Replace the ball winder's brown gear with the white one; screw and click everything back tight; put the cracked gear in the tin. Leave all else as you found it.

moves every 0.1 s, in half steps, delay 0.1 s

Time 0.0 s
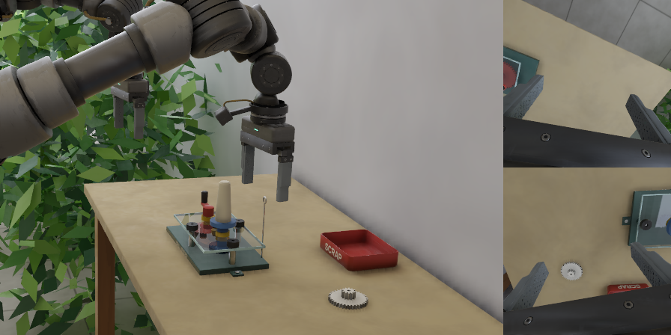C515 R511601593500600500448500585110e486518537 L432602701500600500447500585110e371517701

hold
R500496500 L500496500
R500486500e500486500 L500486500e500486500
R500472500e500472500 L500472500e500472500
R498458500e500458500 L500456500e500458500
R498448500e498452500 L498446498e498452498
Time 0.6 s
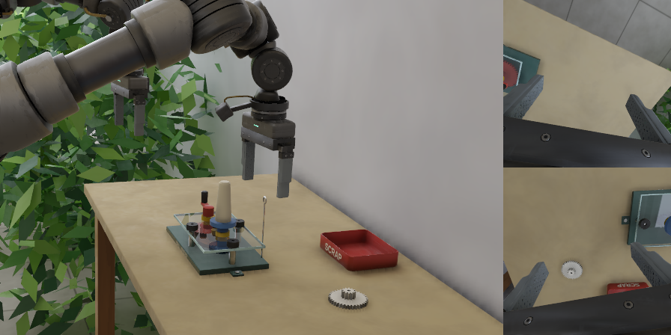C515 R511598594500600500448500585110e486516538 L432599701500600500447500585110e371515701

R498444500e498450500 L498446498e498450498
R500446500e498452500 L498448500e500452498
R500456500e500456500 L500456500e500456500
R502458500e500456500 L502456500e500456500
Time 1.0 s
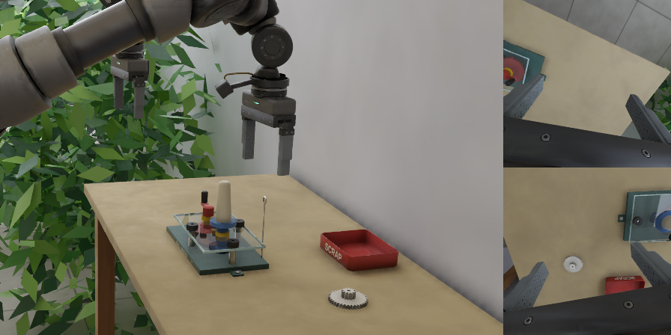C515 R511587594500600500448500585110e486504538 L432587701500600500447500585110e371503701

R500458498e500456500 L500458500e500456500
R500456498e500456500 L500456500e500456500
R500456500e500456500 L498456500e500458500
R500454500e500456500 L500456500e500456500
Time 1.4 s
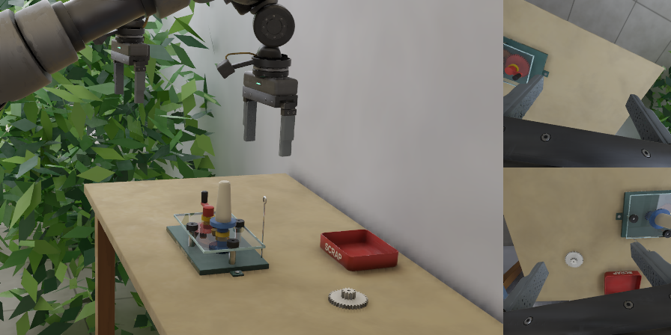C515 R511578593500600500448500585110e486495538 L432579701500600500447500585110e371494701

R500456500e500456500 L500458500e500456500
R500458500e500458500 L500458500e500456500
R500458500e500458500 L500458500e500458502
R498464500e502460500 L500462500e502460502
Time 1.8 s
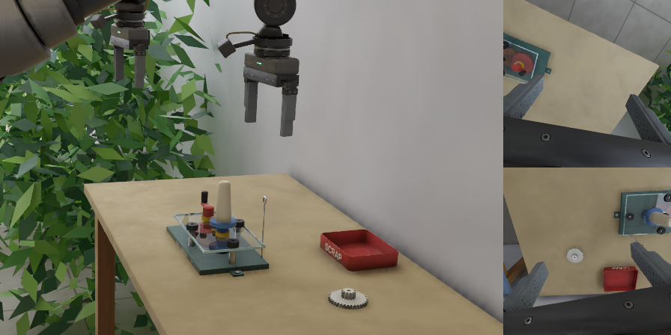C515 R511570594500600500448500585110e486487538 L432570701500600500447500585110e371486701

R500474500e504468499 L500474500e501468504
hold
hold
L500500500
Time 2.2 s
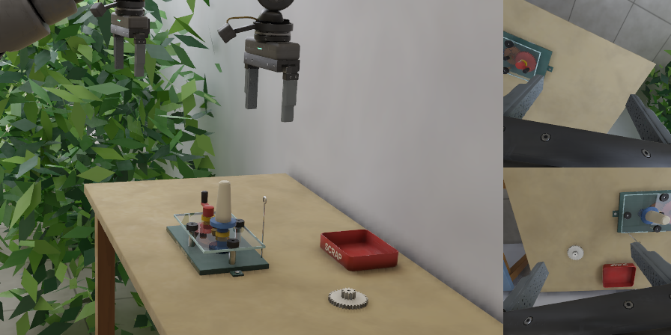C515 R511565593500600500448500585110e486483538 L432566701500600500447500585110e371481701

hold
hold
hold
B504500501
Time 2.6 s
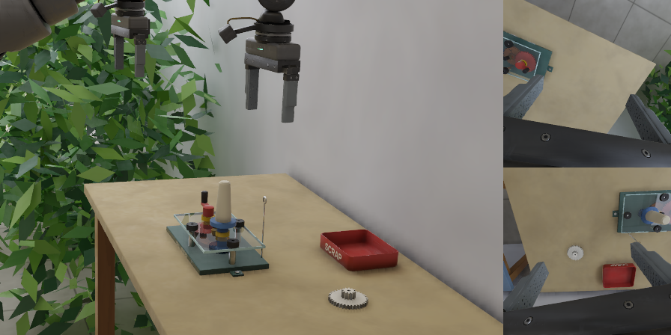C515 R511565594500600500448500585110e486483538 L432566701500600500447500585110e371482701

B515500502
B528500504
B539500507
R511508508 B548500509
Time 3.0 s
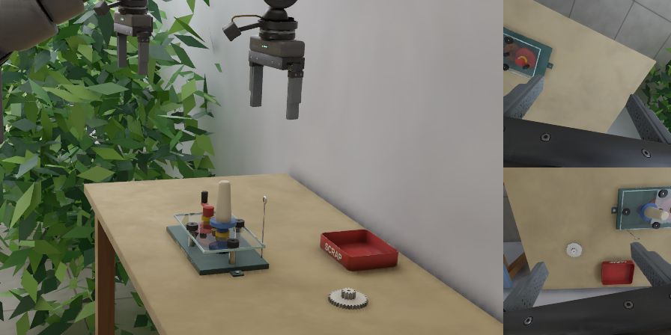C515 R515564597501600500447500585110e492483541 L435565704501600500447500585110e376482705

B555501510
B557501510
B556500508
B553500507
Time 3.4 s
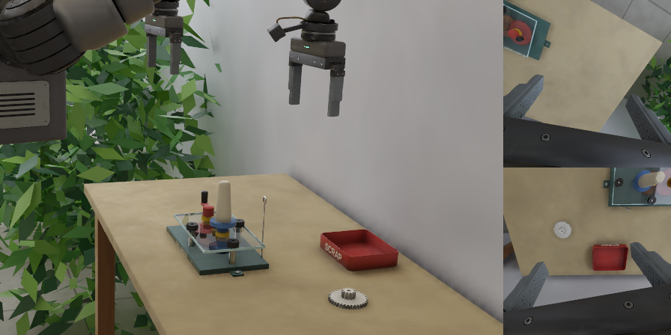C515 R537566617500600500444500583110e517483562 L454566721500600500444500583110e395482721

B546500508
B536500507
B524500504
B512500503
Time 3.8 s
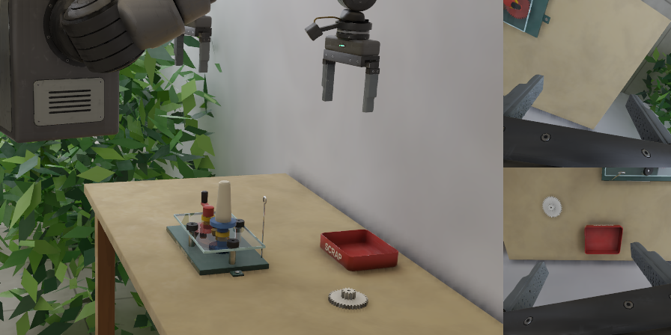C515 R552566631500600500443500582110e530483573 L467567733500600500443500582110e406482730

hold
hold
hold
hold
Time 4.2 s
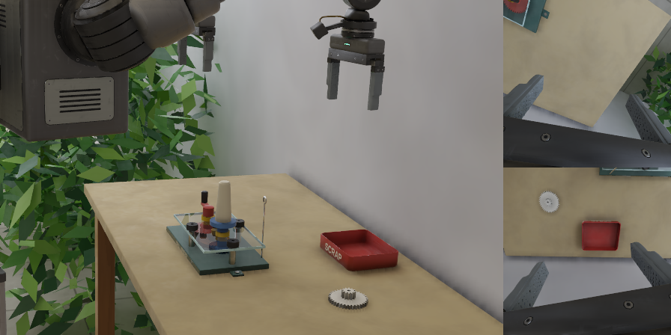C515 R552565632500600500443500582110e531483574 L466566734500600500442500582110e406482731

hold
hold
hold
hold
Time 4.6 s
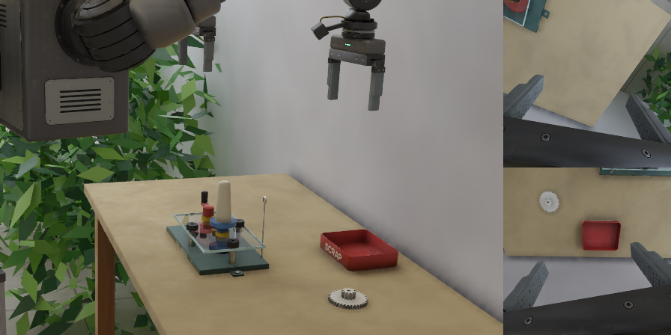C515 R553566632500600500443500582110e531483574 L467566734500600500442500582110e407482731

hold
hold
R492508499498484502466 L502508500500516500500
R480518497495462503500 L500518500500538500500
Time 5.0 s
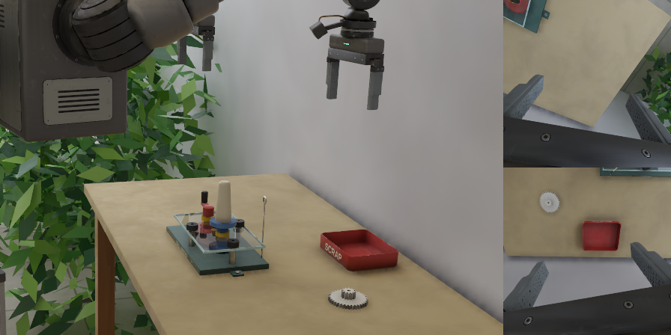C515 R552565631500600500442500582110e531483574 L467566734500600500443500582110e407482731

R464528495493434507500 L496530499500566500500
R455536492491414509500 L494538497500586500500
R447542491487398508500e483494532 L494546497500602500500e503524510
R445546490483390506500e476490541 L496550497500610500500e504528513
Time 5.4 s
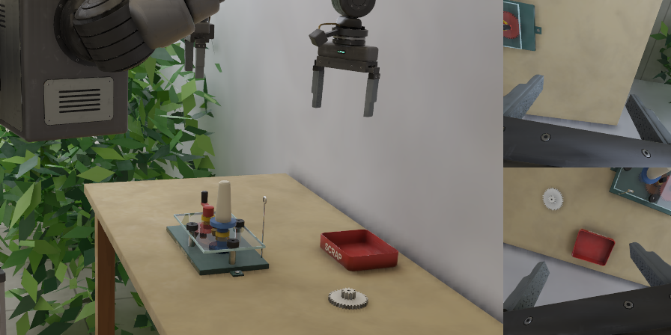C515 R545571630497600494411500546093e530483578 L466572733500600500487500599110e407485732

R445548490482386501500e482500542 L496552497500614500500e504536517
R445550490482386499500 L496550497500616500500e504534515
R447548491484388496500 L496550497500614500500e504538515
R449546491485386494500e476500541 L497550495500616500500e504536513
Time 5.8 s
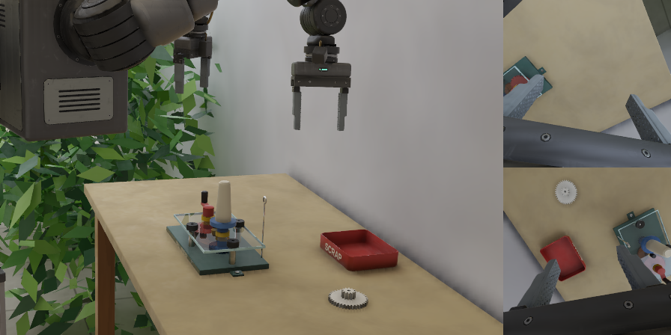C515 R534581628506598482404500471076e525483587 L466582733500600500560500580110e408492735

R450546493487386490500e487514535 L495550495500616500500e502540514
R450548495488386488500e489518535 L496550497500616500500e504538513
R450546499492388485500e483512536 L496550497500614500500e502540512
R449546501494388485500e481512538 L496550497500614500500
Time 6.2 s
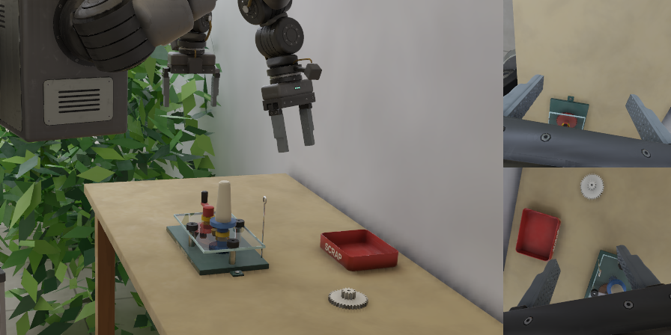C515 R525591627527595486453500412076e522485594 L465593732500600500599500514110e409499737

R447548503498386484500e485520536 L496552497498616500500e503538510
R445548502500386484500e504542527 L497550495498614500500e505536509
R443546504504386484500e522566513 L496548497500608498500
R442546508508388485500 L498542498500598498500e501530506
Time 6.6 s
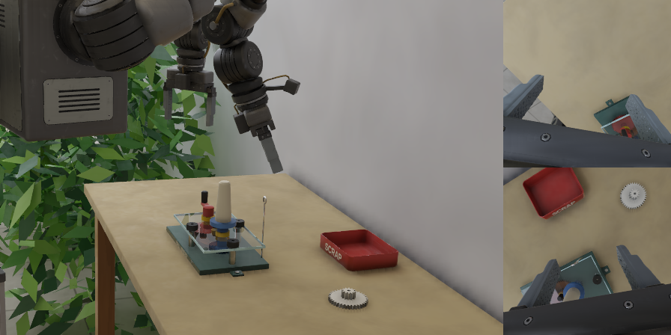C515 R515599628539592507520500402076e521489599 L464602732499600499585500448110e410505738

R445544506510396487500 L498532498500574500500e499526506
R445540504511406491500e569604443 L498520498500548500500
R449536505511416493500e592642390 L498510498500528500500
R455536506513426496500e593666353 L500506498500514500500
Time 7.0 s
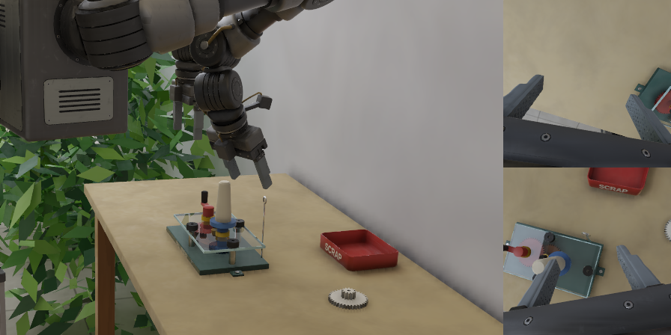C515 R502608629527587541583500445076e535513590 L464609732500600500545500411110e411509739

R461536505511432495500e569666340
R465536507510438497500e538646344
R469542518508448499500
R476548527508460499500
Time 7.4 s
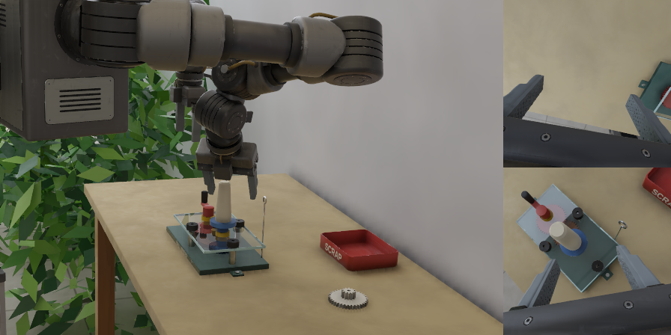C515 R494616630507584554599500487076e544542562 L464609731500600500542500409110e411510739

R486544528506476501500
R495534523 L500500500
R500518514
hold
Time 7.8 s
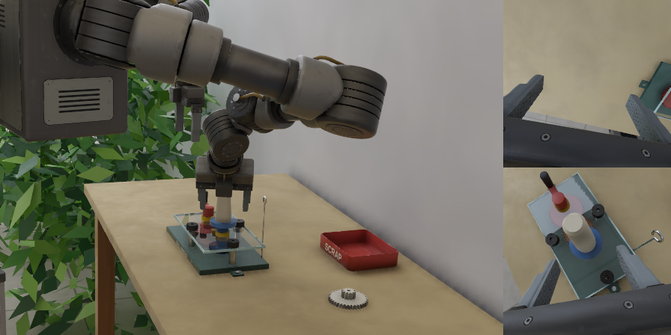C515 R492624635499582557600500502076e542553556 L464609732500600500542500409110e411509739

hold
hold
R499512510
R497526520500500498500
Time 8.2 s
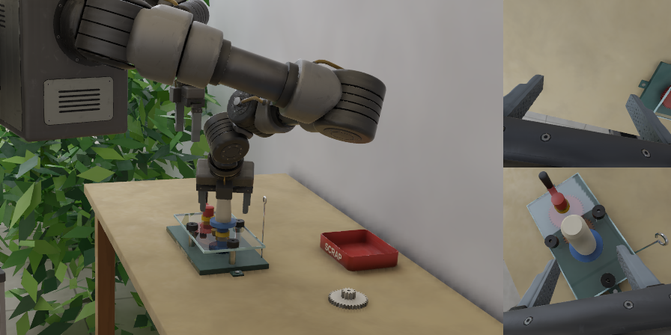C515 R492624635499582557600500502076e542553556 L464609731500600500542500409110e411509739

R498542530
R497548534
R498546532
R499534524
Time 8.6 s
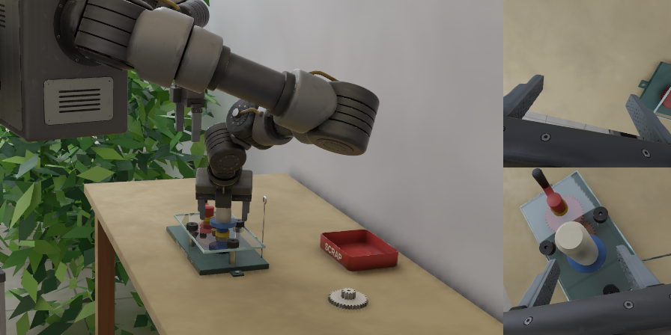C515 R492633642500582557600499502076e539561559 L464609732500600500542500409110e411509739

R500518512
hold
hold
R500498500500500500460
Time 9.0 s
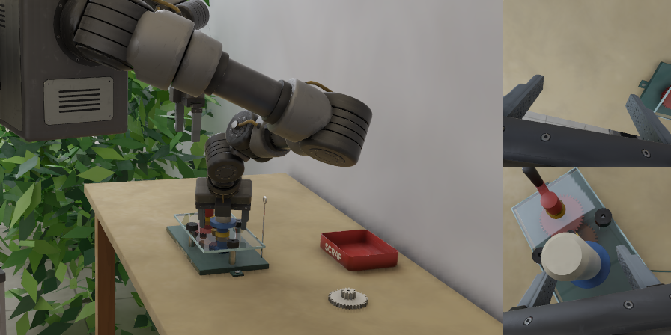C515 R491636644499582557600499502076e538563560 L464609732500600500542500409110e411509739

R500498500500500500460
R500500500500500500460
R500500500
R500500500500500500460
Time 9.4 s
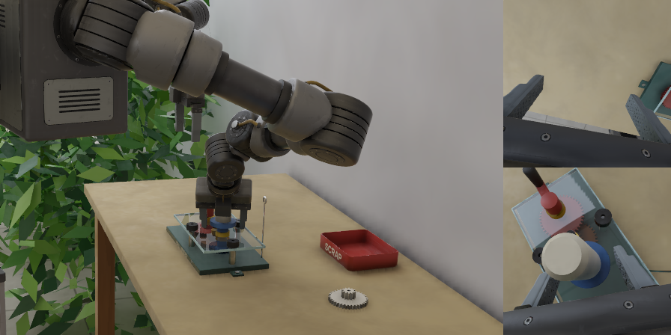C515 R491636644499582557600499502062e538563560 L464609732500600500542500409110e411509739

R500500500500500500490
R500500500502500500490
R500500500502500500490
R500500500500500500500
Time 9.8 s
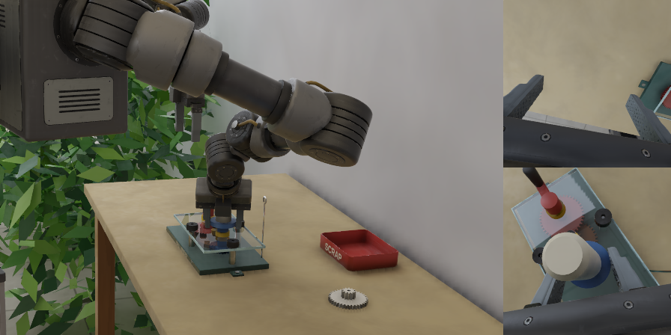C515 R491636644499582558600500502054e538564559 L464609732500600500542500409110e411509739

R500500500
hold
hold
hold
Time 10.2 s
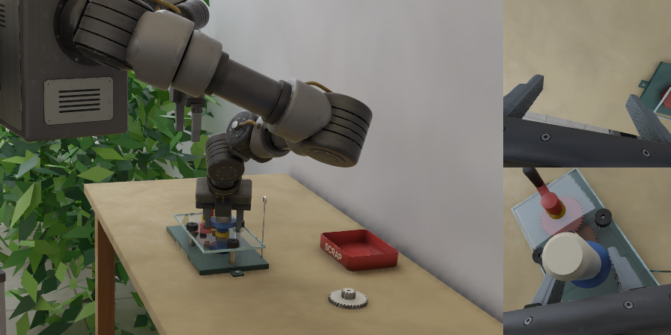C515 R491636644499582557600500502054e538563560 L464609732500600500542500409110e411509739

hold
R500478500
R501458496 L500500498500502500460
R506446487e518452501 L504502482500514500460
R511456461 L508502461500528498460
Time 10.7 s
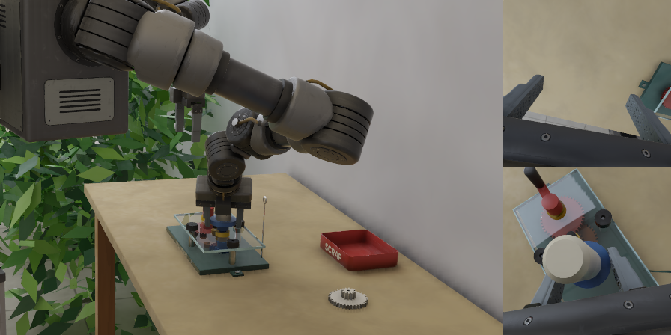C515 R492631644499582557600500502054e540558561 L464609732500600500541500409104e412509739

R524486431 L518508432500546500460
R536508400 L527512409500564500461
R545522377 L534516390500578500500
R549524367 L535516380500584500500
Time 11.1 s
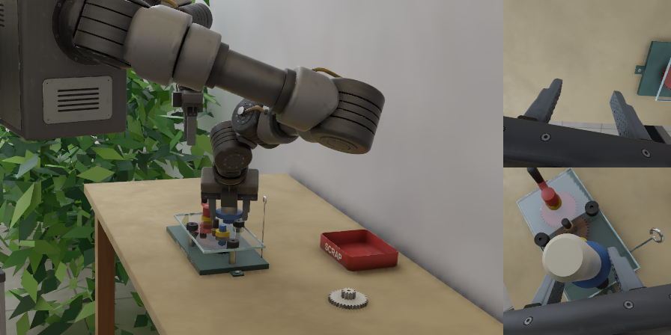C515 R496628632500582557600499502054e542557547 L467611720500600500513500401057e418509736

R547526365e467490320 L533516377500586500500
R545526367e455476330 L533518377500588500500
R547528367e445468345 L533518377500590500500
R549530367e440460362 L535518380498588500500
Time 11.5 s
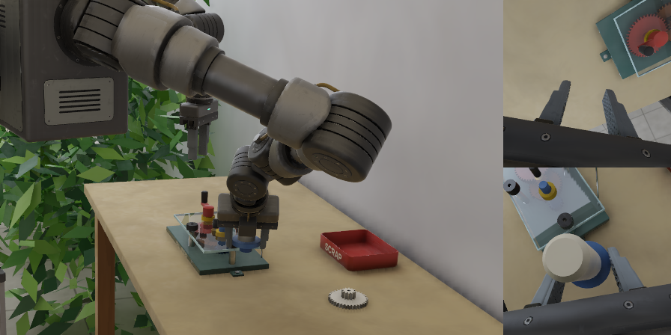C515 R506634602499582557600500502054e533554505 L475615693500600500449500414044e438510723

R548538371 L532520383498584500500
R543546383 L531522393498578500500e571510423
R530552413 L524530418500558500500e558514433
R519552448 L515534452500536500500
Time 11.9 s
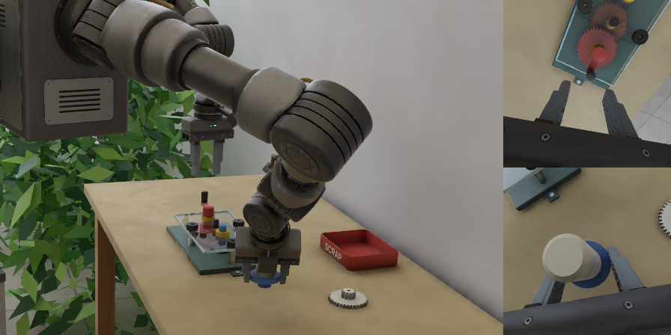C515 R514641580499582558600500502054e524548489 L481618673500600500414500449044e450512711

R509546477 L505536478498518498500
R503534494 L501532496
R498518502 L500520502500500500500
R498506502500500500522 L500506502
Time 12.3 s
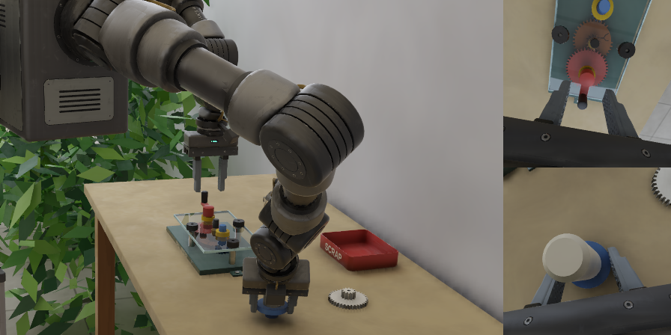C515 R517650573499582557600500502054e522550487 L482625666500600500406500465044e455516706

hold
hold
hold
hold
